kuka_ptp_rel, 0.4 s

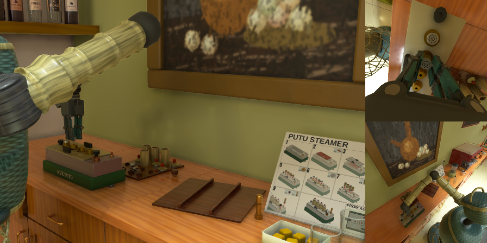R joints 113 -3 69 101 -69 -65 4, 545 283 164, -1 0 -100, 100 2 -1, 24. Torso joints 728. Base. Camera -324 -1175 536, 71 68 -19, 69 -72 1

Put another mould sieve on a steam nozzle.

PTP_REL {A1 -0.59, A2 -0.41, A3 -1.19, A4 0.06, A5 -0.71, A6 1.23, A7 0.27}
GRIP(18.8)
